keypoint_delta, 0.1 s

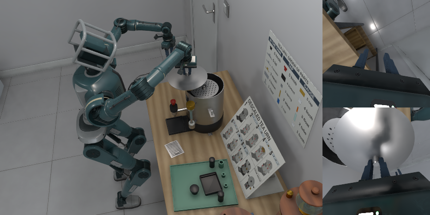R 16 1077 1295, 4 95 31, -99 0 12, 19. L -88 1300 1771, 1 100 0, 52 -1 85, 44. Base. Camera 1432, -8 71 69, 99 11 0

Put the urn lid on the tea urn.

R514506481492500498515500499 L500500500 B500500500
